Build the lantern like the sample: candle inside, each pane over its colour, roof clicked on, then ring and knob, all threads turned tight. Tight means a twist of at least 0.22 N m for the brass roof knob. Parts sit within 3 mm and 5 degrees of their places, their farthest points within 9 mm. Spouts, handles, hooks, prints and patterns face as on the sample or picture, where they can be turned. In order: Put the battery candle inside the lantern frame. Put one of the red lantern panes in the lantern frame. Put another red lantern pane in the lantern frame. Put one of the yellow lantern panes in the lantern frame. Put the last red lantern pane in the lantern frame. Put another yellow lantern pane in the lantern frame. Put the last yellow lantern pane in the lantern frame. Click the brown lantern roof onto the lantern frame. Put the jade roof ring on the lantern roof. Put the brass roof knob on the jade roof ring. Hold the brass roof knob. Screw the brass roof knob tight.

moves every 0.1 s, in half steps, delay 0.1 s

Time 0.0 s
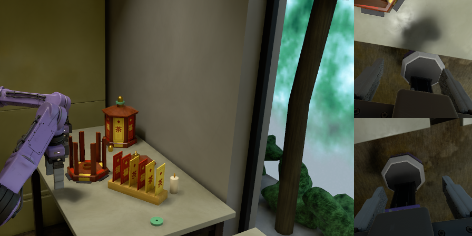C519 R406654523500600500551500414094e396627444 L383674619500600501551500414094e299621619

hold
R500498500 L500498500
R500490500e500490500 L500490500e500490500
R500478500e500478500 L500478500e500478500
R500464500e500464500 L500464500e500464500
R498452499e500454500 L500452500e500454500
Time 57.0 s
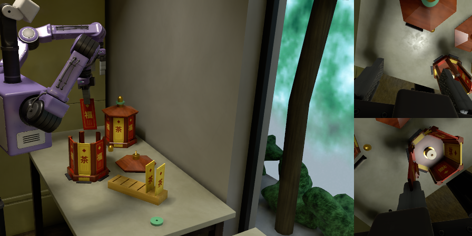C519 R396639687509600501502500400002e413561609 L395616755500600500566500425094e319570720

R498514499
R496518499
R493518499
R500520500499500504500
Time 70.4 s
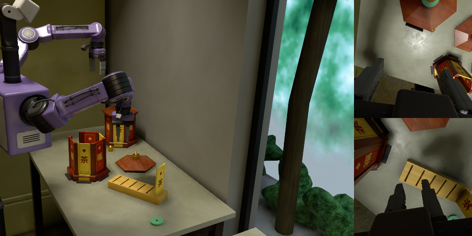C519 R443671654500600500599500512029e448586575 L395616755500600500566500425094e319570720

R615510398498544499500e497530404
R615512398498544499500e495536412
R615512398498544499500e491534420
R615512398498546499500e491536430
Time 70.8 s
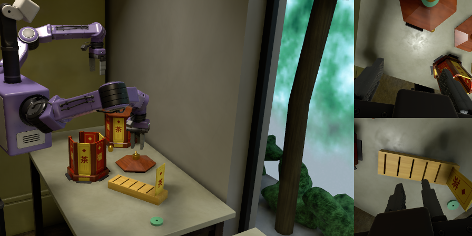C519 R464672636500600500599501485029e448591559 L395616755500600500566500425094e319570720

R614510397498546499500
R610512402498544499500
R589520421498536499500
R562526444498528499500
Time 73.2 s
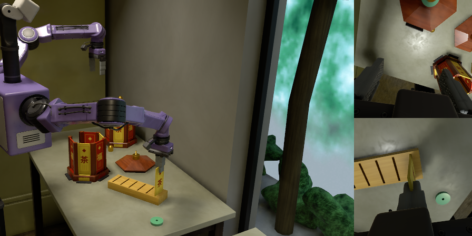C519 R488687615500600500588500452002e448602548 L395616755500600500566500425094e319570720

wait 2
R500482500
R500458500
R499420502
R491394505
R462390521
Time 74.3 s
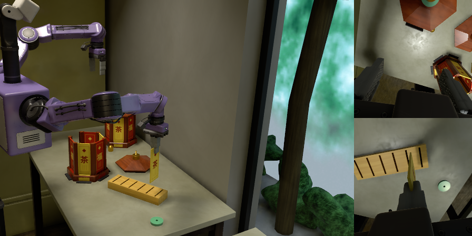C519 R480666620501600501588500452002e444595545 L395616755500600500566500425094e319570720

R385436566e490448525
R385436566503500500500e487446531
R387438565e487444538
R387438565503500500500e483440543
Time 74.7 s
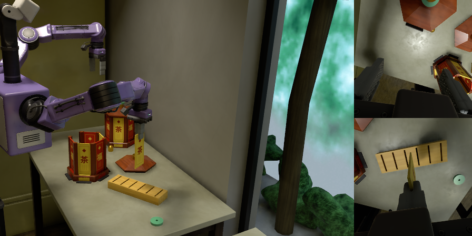C519 R462655630501600502588500452002e442587548 L395616755500600500566500425094e319570720

R387438565e478436549
R385438566503500500500e474434554
R384438565e470434558
R381444568503500500500e468436564
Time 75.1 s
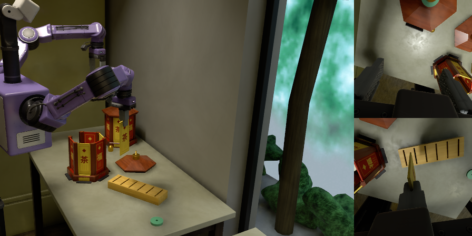C519 R444645640502600503588499452002e439577556 L395616755500600500566500425094e319570720

R380454570e464440569
R376470571504500501500e462446577
R375482573e460450583
R373492574504500501500e457456589
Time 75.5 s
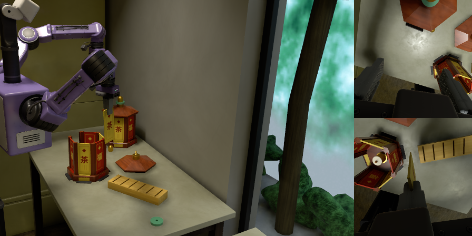C519 R426637651503600504588499452002e433567567 L395616755500600500566500425094e319570720

R373496574e453460594
R373500574503500500500e448466594
R372500573503500500500e442470595
R372500573e438476594
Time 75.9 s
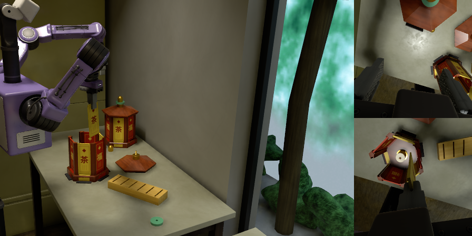C519 R406636662504600505588499452002e426559581 L395616755500600500566500425094e319570720

R377502570504498501500e436484590
R402512556e448492572
R433522538e465498552
R465520520e483502530
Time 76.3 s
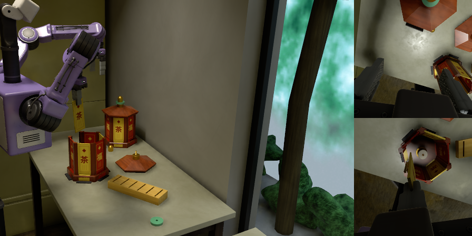C519 R386636673504600506588499452002e415556596 L395616755500600500566500425094e319570720

R485512508502500501500e494502516
hold
hold
hold
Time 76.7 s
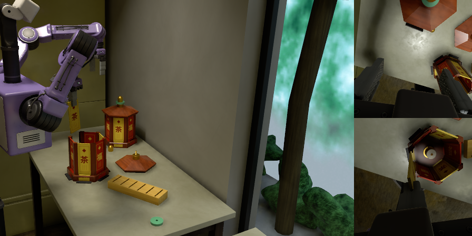C519 R382639676504600507588500452002e413556600 L395616755500600500566500425094e319570720

hold
R500510500
R501518498
R501522496
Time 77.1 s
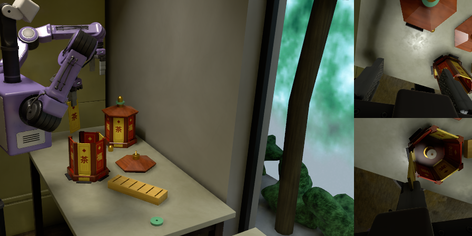C519 R382639676504600507588500452002e413556600 L395616755500600500566500425094e319570720

R498520496
R498520499497500500500
R501526506493500502500
R504540511491502505500
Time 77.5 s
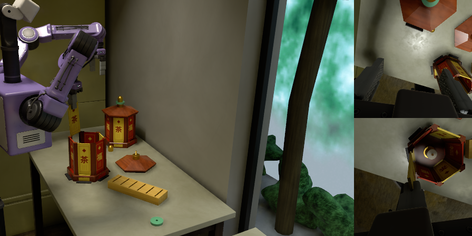C519 R382642675504600507588500452002e413557601 L395616755500600500566500425094e319570720

R507560514486502507500
R508588512489500507500e515540557
R505614507492500504500e516546562
R503634503
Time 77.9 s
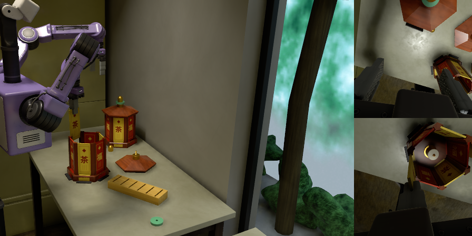C519 R383651677501600502588500452002e414560607 L395616755500600500566500425094e319570720

R500638500499500502500
R500624500
R500602500
R501570498
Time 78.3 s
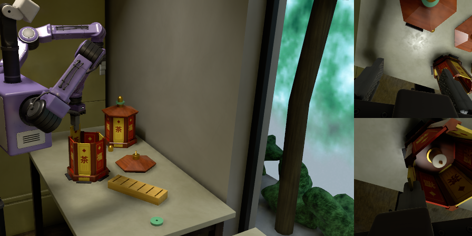C519 R383672678500600499588500452002e415568618 L395616755500600500566500425094e319570720

R501544498501500498527
hold
hold
R498500499500500500500
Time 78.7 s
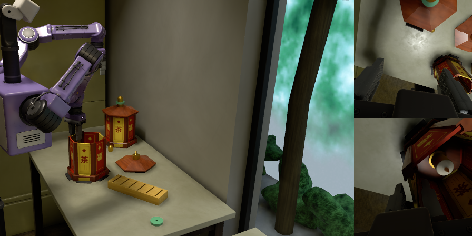C519 R383682678500600500588500452029e413571622 L395616755500600500566500425094e319570720

hold
hold
hold
R500482500e508496491
R504464501e512490482
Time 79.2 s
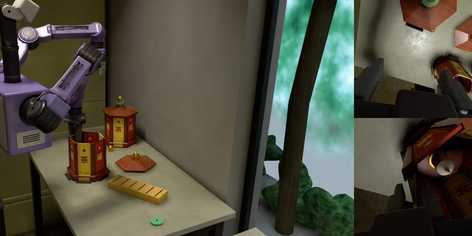C519 R383682678500600500588500452029e413571623 L395616755500600500566500425094e319570720

R525440508
R553432515
R586446525
R611468529500500500536e553518471
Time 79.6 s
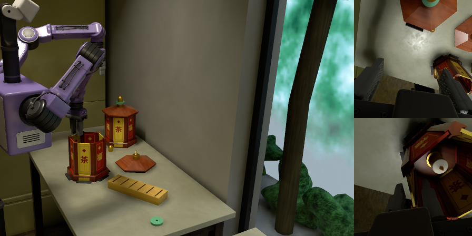C519 R386674679500600500588500452029e416569618 L395616755500600500566500425094e319570720

R627488532
R632498534
R634500536
R633502537e545544499
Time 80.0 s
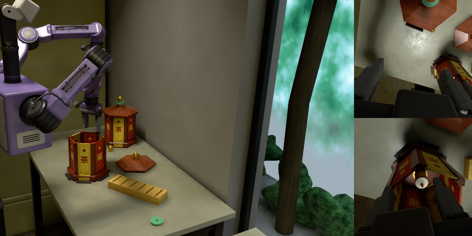C519 R402670683500600500588500452065e425573614 L395616755500600500566500425094e319570720

R631510536e544552503
R630522535
R621546533
R611568529
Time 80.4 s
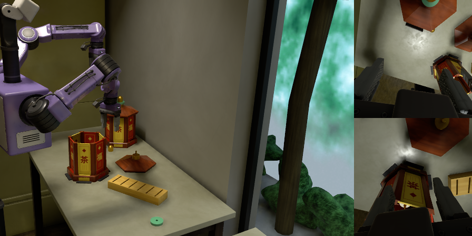C519 R426671690500600500588500452065e432581615 L395616755500600500566500425094e319570720

R599588528
R592596527
R588600526
R582598524
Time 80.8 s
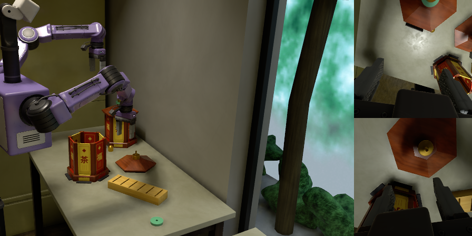C519 R443684695500600499588500452065e435593619 L395616755500600500566500425094e319570720

R563588518e504592527
R539570512
R518544507
hold
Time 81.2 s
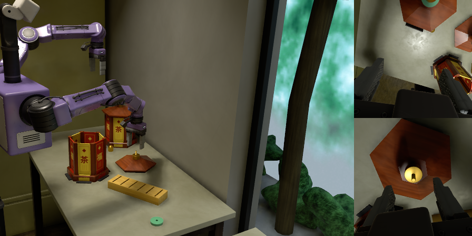C519 R454698698500600499588500452065e436608624 L395616755500600500566500425094e319570720

hold
hold
hold
hold
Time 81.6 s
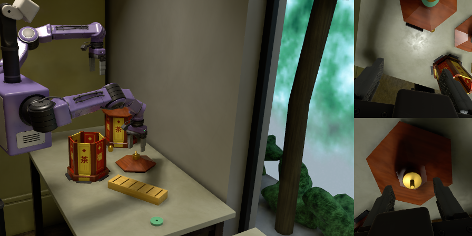C519 R455701698500600500588500452065e436610625 L395616755500600500566500425094e319570720

R497518500
R496536499
R496556499
R497562500
